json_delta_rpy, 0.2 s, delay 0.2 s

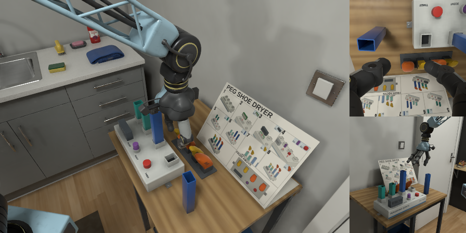R 428 -361 292, 5 4 -100, 82 57 6, 53, tips 0 -39 176, 30 121 160, 0 37 178, -30 124 157. Base. Camera -33 -448 753, 75 15 -64, 17 -99 -3

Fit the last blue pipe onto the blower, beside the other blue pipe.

{"arm": {"position": {"x": -26.8, "y": -17.4, "z": -10.2}, "rotation": {"roll": -0.3, "pitch": 0.1, "yaw": -0.9}}}
